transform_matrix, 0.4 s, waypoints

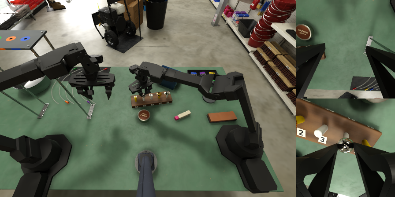R 347 -2 846, 8 3 -100, -50 86 -1, 26. L 226 177 998, -4 4 -100, 1 100 4, 66. Camera -88 -4 1418, 57 -3 -82, -6 -100 0
right matrix: -0.860 -0.503 0.084 0.347 -0.502 0.864 0.034 -0.002 -0.089 -0.013 -0.996 0.846; gripper: 0.026
left matrix: -0.999 0.012 -0.044 0.226 0.011 0.999 0.036 0.177 0.044 0.035 -0.998 0.998; gripper: 0.066

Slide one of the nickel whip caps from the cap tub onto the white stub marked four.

right matrix: -0.860 -0.503 0.084 0.347 -0.502 0.864 0.035 -0.002 -0.090 -0.012 -0.996 0.843; gripper: 0.016
left matrix: -0.999 0.012 -0.044 0.226 0.011 0.999 0.036 0.177 0.045 0.036 -0.998 0.998
